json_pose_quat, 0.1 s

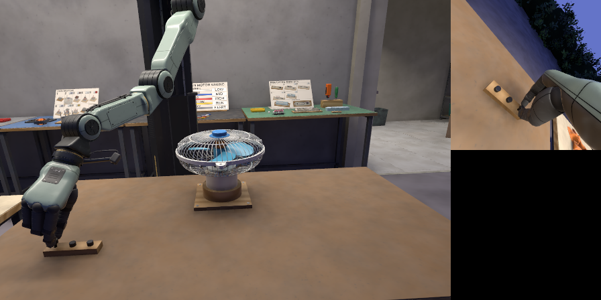R 415 -667 43, -14 -23 -96, 75 -66 4, 0, tips 20 43 149, 22 70 150, 8 52 81, -14 49 72. Base. Camera 1068 -724 390, -71 64 -29, 68 73 -4
{"arm": {"position": [0.415, -0.667, 0.043], "rotation": [0.075, 0.903, 0.409, -0.111], "gripper": 0.000, "thumb": [0.020, 0.043, 0.149], "index": [0.022, 0.070, 0.150], "middle": [0.008, 0.052, 0.081], "ring": [-0.014, 0.049, 0.072]}, "base": [0.000, 0.000, 0.000]}

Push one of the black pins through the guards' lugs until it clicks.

{"arm": {"position": [0.422, -0.653, 0.060], "rotation": [0.078, 0.890, 0.436, -0.109], "thumb": [0.021, 0.058, 0.143], "index": [0.025, 0.053, 0.144], "middle": [0.008, 0.052, 0.078], "ring": [-0.014, 0.050, 0.070]}}
